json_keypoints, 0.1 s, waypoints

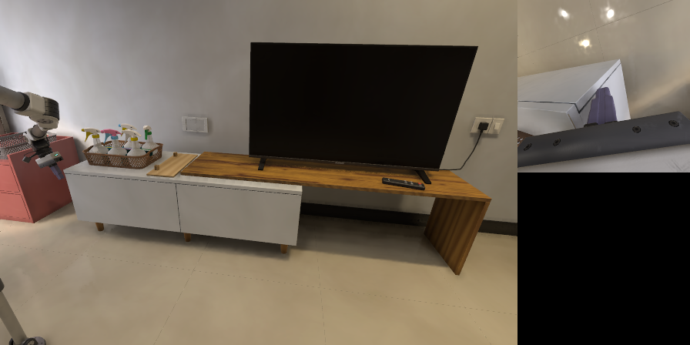R 708 220 363, 2 -38 -92, -5 92 -38, 0. Base. Camera -245 -1028 905, 91 19 -38, 22 -98 3
{"arm": {"points": [706.0, 266.0, 473.7, 708.6, 211.2, 366.5, 707.6, 229.6, 358.9]}, "base": [0.0, 0.0, 0.000]}

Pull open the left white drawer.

{"arm": {"points": [708.4, 227.6, 471.7, 711.1, 172.8, 364.5, 710.1, 191.2, 356.9]}, "base": [0.1, 0.4, 0.002]}
